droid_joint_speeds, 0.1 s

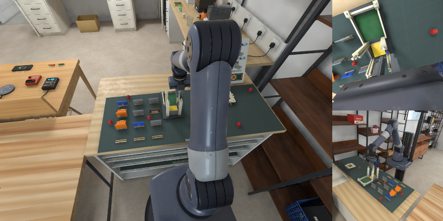R joints 6 40 82 -5 59 4, 531 -65 155, -3 -7 -100, -12 -99 8, 19. Torso joints 530. Base. Camera 13 136 747, 58 -14 -80, -23 -97 0

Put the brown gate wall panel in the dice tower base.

[0.04, -0.19, -0.13, 0.29, 0.30, -0.04, 0.83, -0.001, 0.000, 0.000, 0.00]
